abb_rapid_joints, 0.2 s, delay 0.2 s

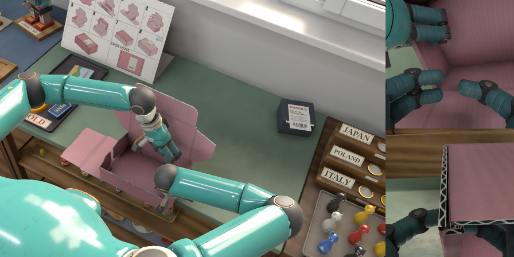R joints 86 55 -88 124 45 -75 7, 444 -121 785, 40 1 -92, -3 100 0, 5, tips 0 -10 129, 12 12 131, -12 11 128. L joints 88 34 -61 97 75 -78 -33, 481 -59 884, 9 -33 -94, 36 89 -28, 15, tips 0 18 130, 12 -15 130, -12 -15 130. Torso joints 441. Base. Camera -152 -328 1861, 61 20 -77, 44 -89 11
T_ROB_R: MoveAbsJ [86.2,54.7,-88.4,124.4,44.9,-75.2,7.1], vmax, fine, tool0;
T_ROB_R: g_MoveTo 4.7;
T_ROB_R: Set_thumb [0.0,-10.3,129.1];
T_ROB_R: Set_index [11.5,11.9,131.2];
T_ROB_R: Set_middle [-11.5,11.2,128.5];
T_ROB_L: MoveAbsJ [87.7,33.9,-60.8,96.8,75.2,-78.1,-32.5], vmax, fine, tool0;
T_ROB_L: g_MoveTo 15.0;
T_ROB_L: Set_thumb [0.0,17.6,130.0];
T_ROB_L: Set_index [11.5,-14.5,130.4];
T_ROB_L: Set_middle [-11.5,-14.5,130.4];
Set_torso [441.0];
Set_base [0.0,0.0,0.0];

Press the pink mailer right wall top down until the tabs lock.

T_ROB_R: MoveAbsJ [90.2,55.8,-87.4,122.8,54.3,-74.4,3.6], vmax, fine, tool0;
T_ROB_R: g_MoveTo 14.5;
T_ROB_R: Set_thumb [0.0,-14.9,129.4];
T_ROB_R: Set_index [11.5,17.3,130.6];
T_ROB_R: Set_middle [-11.5,16.7,128.9];
T_ROB_L: MoveAbsJ [85.2,45.7,-59.3,106.0,79.9,-84.2,-23.0], vmax, fine, tool0;
T_ROB_L: g_MoveTo 46.0;
T_ROB_L: Set_thumb [0.0,32.3,130.4];
T_ROB_L: Set_index [11.5,-31.3,130.4];
T_ROB_L: Set_middle [-11.5,-31.3,130.4];
